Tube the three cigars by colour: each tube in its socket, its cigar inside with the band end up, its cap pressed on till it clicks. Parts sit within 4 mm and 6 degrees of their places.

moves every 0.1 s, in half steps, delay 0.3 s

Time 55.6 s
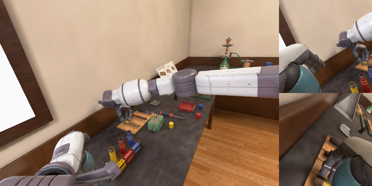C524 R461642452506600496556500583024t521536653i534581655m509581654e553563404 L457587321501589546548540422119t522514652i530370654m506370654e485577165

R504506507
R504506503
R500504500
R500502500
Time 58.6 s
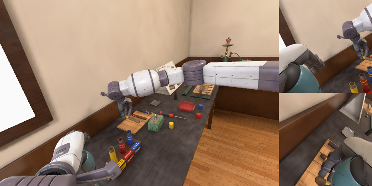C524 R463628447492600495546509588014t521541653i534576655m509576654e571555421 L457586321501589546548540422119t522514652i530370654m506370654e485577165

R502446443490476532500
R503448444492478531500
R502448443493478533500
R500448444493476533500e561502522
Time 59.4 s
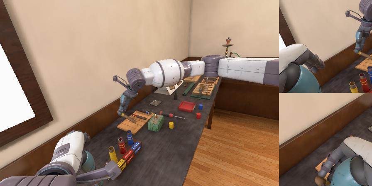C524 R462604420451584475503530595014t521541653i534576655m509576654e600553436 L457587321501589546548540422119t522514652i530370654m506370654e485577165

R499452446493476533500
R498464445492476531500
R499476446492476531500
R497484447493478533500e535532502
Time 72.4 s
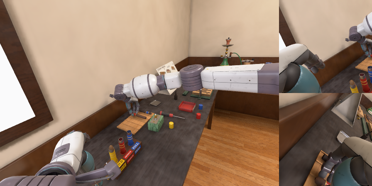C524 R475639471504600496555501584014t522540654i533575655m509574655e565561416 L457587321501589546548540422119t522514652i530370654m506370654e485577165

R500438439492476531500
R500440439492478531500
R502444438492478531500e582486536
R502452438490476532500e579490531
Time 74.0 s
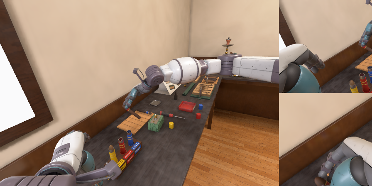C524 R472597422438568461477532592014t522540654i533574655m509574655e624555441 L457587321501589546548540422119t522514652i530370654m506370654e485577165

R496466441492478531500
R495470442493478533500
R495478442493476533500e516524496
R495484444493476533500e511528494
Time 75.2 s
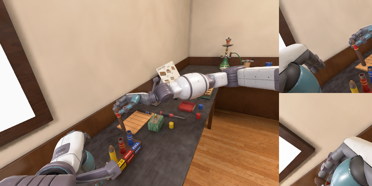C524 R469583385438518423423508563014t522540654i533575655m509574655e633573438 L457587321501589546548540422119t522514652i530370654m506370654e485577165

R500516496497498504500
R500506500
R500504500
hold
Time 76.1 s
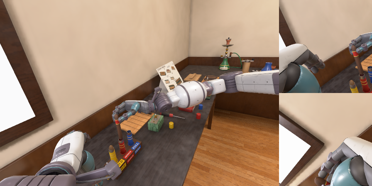C524 R468588378444507417417499556014t522540654i533575655m509574655e631580436 L457587321501589546548540422119t522514652i530370654m506370654e485577165

R500510500
R500508500
R500504500
hold
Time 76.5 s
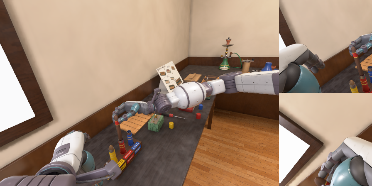C524 R467589379444507417417499556014t522540654i533575655m509574655e630581435 L457587321501589546548540422119t522514652i530370654m506370654e485577165

hold
R499506498503500501500
R501516497
R501530497503500501500
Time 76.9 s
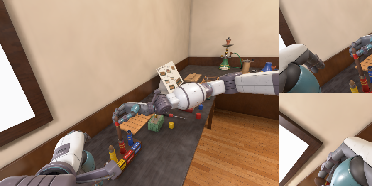C524 R467591379444507417417499556014t522540654i533575655m509574655e630582435 L457587321501589546548540422119t522514652i530370654m506370654e485577165

R502542499
R502552499
R501556502
R501558502
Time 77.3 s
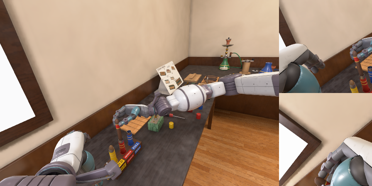C524 R467594378444509418417498556014t522540654i533575655m509574655e630584435 L457587321501589546548540422119t522514652i530370654m506370654e485577165

R498552501
R500540500
R500524500t500506499i500497499m500498499
R500514500t500502500i500499500m500499500
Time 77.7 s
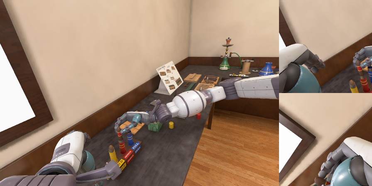C524 R468607379444509418417498556014t522540654i533575655m509574655e630589432 L457587321501589546548540422119t522514652i530370654m506370654e485577165

R500506500t500499500i500501500m500501500
hold
Rt500499500i500501500m500501500
Ri500501500m500501500
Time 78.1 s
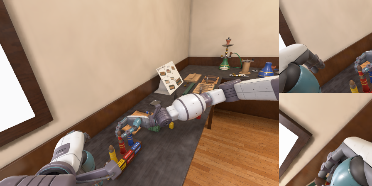C524 R467611378444508418417498556015t521540654i534574655m509574655e630592431 L457587321501589546548540422119t522514652i530370654m506370654e485577165

Rt500497500i500503500m500503500
Rt500494500i500507500m500507500
Rt500495499
hold
Rt500500499i500501499m500501499
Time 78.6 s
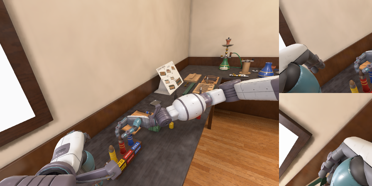C524 R467612378444509418417498556018t521538654i534577655m509577655e630592431 L457587321501589546548540422119t522514652i530370654m506370654e485577165

hold
hold
hold
hold
R501490502
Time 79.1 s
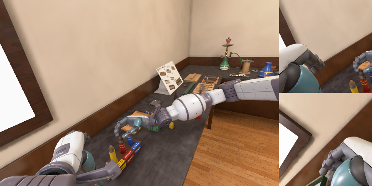C524 R467612378444509418417498556028t521534653i534582654m509582654e630592431 L457587321501589546548540422119t522514652i530370654m506370654e485577165

R504480507
R508464516503498501500
R510454524505496502500t500501500m500499500
R511456535513492502500m501500500e498414530
R514470544518486504500t500499500i500501500e495406530
R514480553525482505500t500499500m500501500e491404525
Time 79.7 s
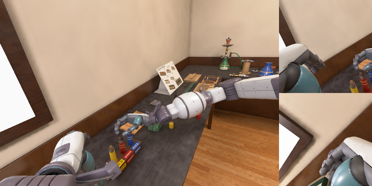C524 R468608380444509417417497556028t521534653i534582654m509582654e631588433 L457587321501589546548540422119t522514652i530370654m506370654e485577165

R515492560527480504500t500503500i500499500m499499500
R517496563530478505500t501506499i500498500m499497499
R517502563531476504500
R516502561531476504500t500498500i500501500m500501500
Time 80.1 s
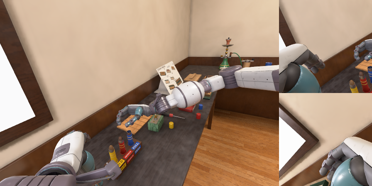C524 R471601388451518415413488548029t521533653i534583654m510582654e630571438 L457587321501589546548540422119t522514652i530370654m506370654e485577165

R516504561530478505500i500501500
R516504561530478505500t500500501i500499500m500500501
R515506560531478504500t500504500i500498500m500498500
R515506560531478504500
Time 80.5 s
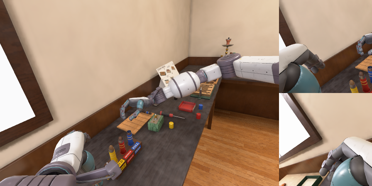C524 R476602402464535414407477529022t522538652i534581654m509580653e626555441 L457587321501589546548540422119t522514652i530370654m506370654e485577165

R515508560530478505500t500498500m501500500
R517508559531478507500m500501501
R517508559530478505500
R516510557530478505500
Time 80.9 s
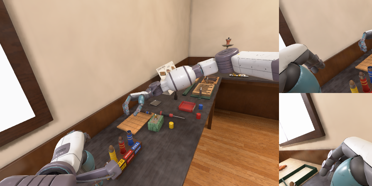C524 R480604415475553419405469509021t522539653i534581654m509580654e622549441 L457587321501589546548540422119t522514652i530370654m506370654e485577165

R516510557530478505500
R516512557531478504500
R517512559531478504500
R517514559530476505500
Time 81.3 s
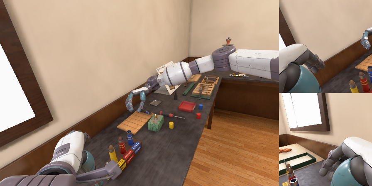C524 R483606426484567427407466489025t521536653i534580654m509581655e617546440 L457587321501589546548540422119t522514652i530370654m506370654e485577165

R518516556530476505500
R518516556531478504500
R518516556532478506500e469484493
R518516556531478507500
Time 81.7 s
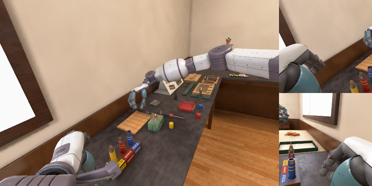C524 R488609441492582443412467465025t521535653i534580654m509581655e610544439 L457587321501589546548540422119t522514652i530370654m506370654e485577165

R518518556530478505500
R518520556531478504500
R518522556531478504500
R520524555530478505500
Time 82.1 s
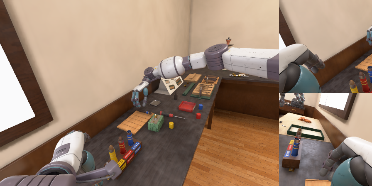C524 R492613453496592462421474445025t521535653i534580654m509581655e605542438 L457587321501589546548540422119t522514652i530370654m506370654e485577165

R520526555530478505500
R519532553530480505500
R517540550529482503500
R516546539522486502500
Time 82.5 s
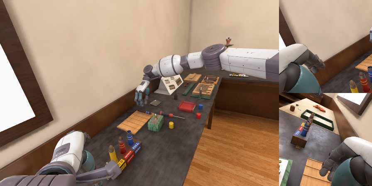C524 R495617465497598480430484430025t521535653i534580654m509581655e600542436 L457587321501589546548540422119t522514652i530370654m506370654e485577165

R508546525514490502500
R504540512
R499528503504498500500
R501514502
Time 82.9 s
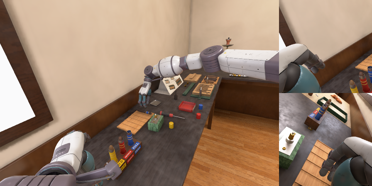C524 R500626477495600501442498418025t521535653i534580654m509581655e598544435 L457587321501589546548540422119t522514652i530370654m506370654e485577165

hold
hold
hold
R506512495498500501500
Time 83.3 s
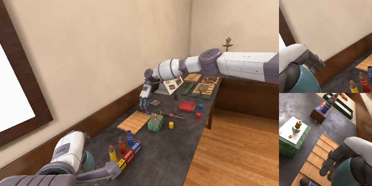C524 R500632479495600504444501417025t521535653i534580654m509581655e597547435 L457587321501589546548540422119t522514652i530370654m506370654e485577165

R513526491
R519538488
R519538488
R510534488
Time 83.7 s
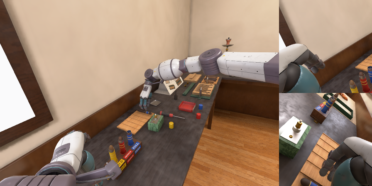C524 R501633479494600504444500417025t521535653i534580654m509581655e598548435 L457587321501589546548540422119t522514652i530370654m506370654e485577165

R500522491
R491512487
R491508487
R494508489e496500500
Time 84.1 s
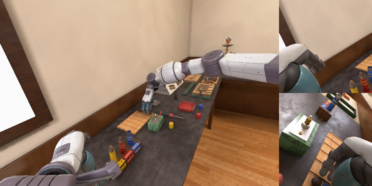C524 R504641477494600504444500417025t522535653i534580654m509581655e602550436 L457587321501589546548540422119t522514652i530370654m506370654e485577165

R498508496e495498498
R500506500
hold
hold
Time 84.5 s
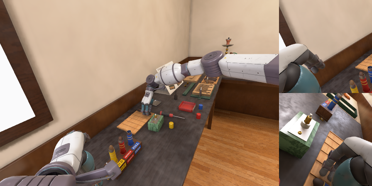C524 R502643474494600504444500417025t521535653i534580654m509581655e601551436 L457587321501589546548540422119t522514652i530370654m506370654e485577165

Rt500501500m500498499
Rt500504500i500497500m500494499
Rm500495500
Rt500504500i500496500m500496500
Rt500503500i500496500m500496500
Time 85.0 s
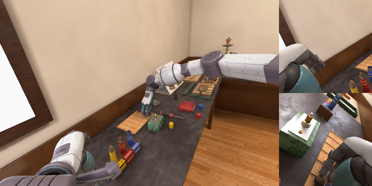C524 R502644474494600504444500417024t522536653i534580654m509580654e600551436 L457587321501589546548540422119t522514652i530370654m506370654e485577165

Rt500503500i500496500m500495500
Rt500499500i500501500m501500500
Rt500504499i500500499m500499499
Rt500506498i500499499
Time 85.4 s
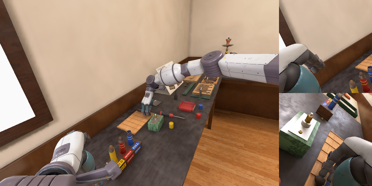C524 R502644474494600504444500417016t522539653i534576654m509575655e600551436 L457587321501589546548540422119t522514652i530370654m506370654e485577165

hold
Ri499498500m500497499
Ri499497500
Rt501504499
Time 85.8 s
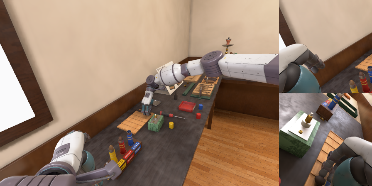C524 R502644474494600504444500417015t521540653i534577654m509575654e601551436 L457587321501589546548540422119t522514652i530370654m506370654e485577165

R500500500
R500494500
R500484500498500501500
R497464495496504500500
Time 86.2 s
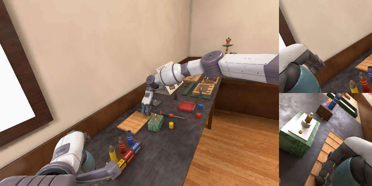C524 R502644474494600504444500417015t521540653i533576654m509574654e600551436 L457587321501589546548540422119t522514652i530370654m506370654e485577165

R494448485490506498500
R490436472482512496500
R486438460475518495500
R481442456472522494500
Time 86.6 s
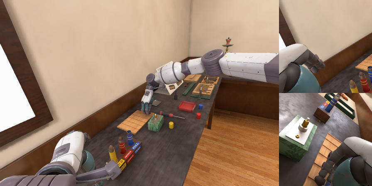C524 R502640474494600502443499418015t522540653i533576655m509574654e602549436 L457587321501589546548540422119t522514652i530370654m506370654e485577165

R483452455469522493500
R482456453468522494500
R484460452468522494500
R484460452468522494500e518492504
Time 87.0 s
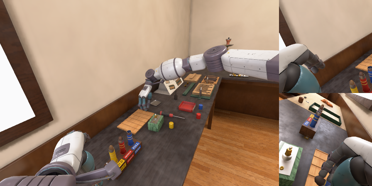C524 R499627465497599488434488426015t522540653i533576655m509574654e604545437 L457587321501589546548540422119t522514652i530370654m506370654e485577165

R484460452468522494500
R484462452469522496500
R484466452469522496500
R486466451468524494500
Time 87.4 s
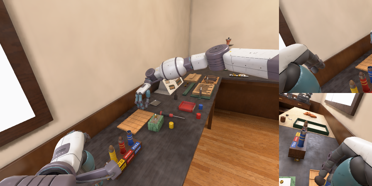C524 R496618454498594466422477441015t522540653i533576655m509574654e607543438 L457587321501589546548540422119t522514652i530370654m506370654e485577165

R487466453468524494500
R486468451468522494500
R486470451469522496500
R485470449469522496500
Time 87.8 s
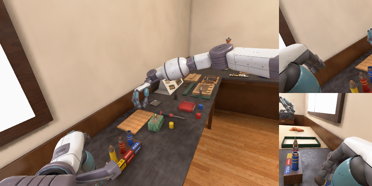C524 R492610443494584446413469461015t522540653i533576655m509574654e613543440 L457587321501589546548540422119t522514652i530370654m506370654e485577165

R488468450468524494500
R488470450469524493500
R488472450469524493500e536496504
R485472449469522496500
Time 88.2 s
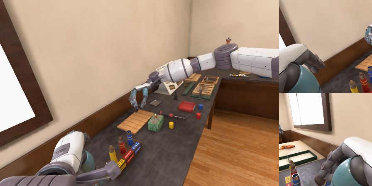C524 R489602431486568428407466486015t522540653i533576655m509574654e620543441 L457587321501589546548540422119t522514652i530370654m506370654e485577165

R487472448469522496500
R486474447468524494500
R486472447468524494500
R487474446468524494500
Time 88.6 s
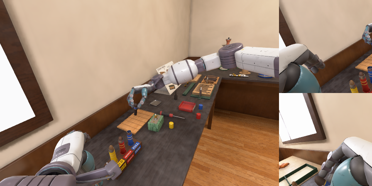C524 R485595419476551418405470509015t522540653i533576655m509574654e627543442 L457587321501589546548540422119t522514652i530370654m506370654e485577165

R487474446468524494500
R487474446468524494500
R487478444468524494500
R487488444470522495500
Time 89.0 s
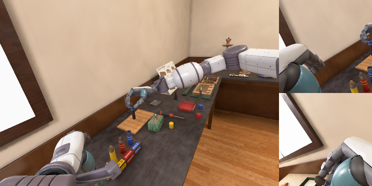C524 R482588408463533413407479531015t522540653i533576655m509574654e633546442 L457587321501589546548540422119t522514652i530370654m506370654e485577165

R489498449472520494500
R491512462478516496500
R493522474483512498500
R495522487
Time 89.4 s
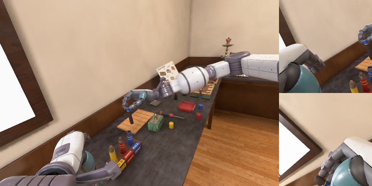C524 R479584397451517414413491548015t522540653i533576655m509574654e638555441 L457587321501589546548540422119t522514652i530370654m506370654e485577165

R499516494
hold
hold
hold
